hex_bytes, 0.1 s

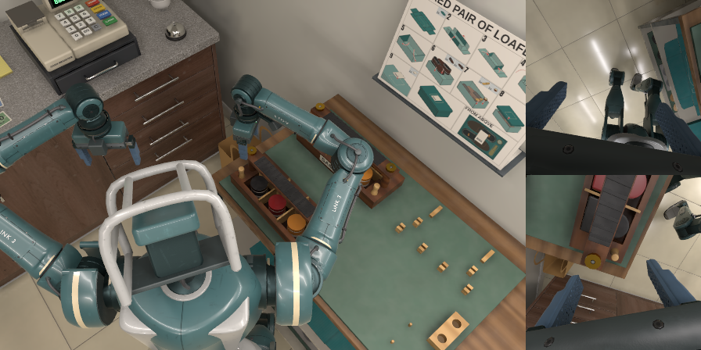R -43 1012 775, 0 100 0, -31 0 -95, 80. L -374 910 647, 0 100 0, 100 0 1, 110. Base. Camera 1254, 0 83 55, 100 0 0

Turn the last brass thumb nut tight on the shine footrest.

80C8447B0800800800462800800800800800800000800800800
